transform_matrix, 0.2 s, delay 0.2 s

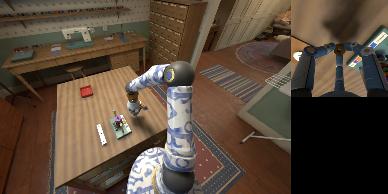R 493 71 58, 0 0 -100, -25 97 0, 22, tips 0 -19 146, 16 10 146, -16 10 146. Base. Camera 18 129 720, 67 -19 -72, -28 -96 0
matrix: -0.969 -0.245 -0.005 0.493 -0.245 0.969 -0.002 0.071 0.005 0.000 -1.000 0.058; gripper: 0.022; thumb: 0.000 -0.019 0.146; index: 0.016 0.010 0.146; middle: -0.016 0.010 0.146
base: 0.000 0.000 0.000

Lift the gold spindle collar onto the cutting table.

matrix: -0.970 -0.245 -0.001 0.493 -0.245 0.970 -0.002 0.071 0.001 -0.002 -1.000 0.038; gripper: 0.007; thumb: 0.000 -0.008 0.142; index: 0.004 0.002 0.140; middle: -0.005 0.002 0.140
